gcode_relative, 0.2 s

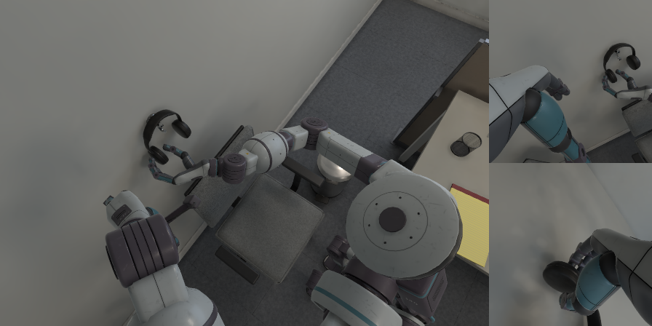R 844 162 1199, 97 0 26, 0 100 -1, 46, tips 21 26 153, 30 94 154, 6 90 155. L 605 337 1462, 0 0 -100, -100 0 0, 119, tips 21 14 152, 30 -130 154, 6 -130 154. Camera 318 302 2120, 28 -28 -92, -80 -60 -6

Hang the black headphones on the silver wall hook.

T1 G91 G1 X-13.5 Y0.2 Z-1.3 A0.0 B0.0 C0.0 S57.8
T1 M100 (thumb) -0.2 -7.1 0.0
T1 M100 (index) -0.9 6.6 0.2
T1 M100 (middle) -0.1 6.7 0.1
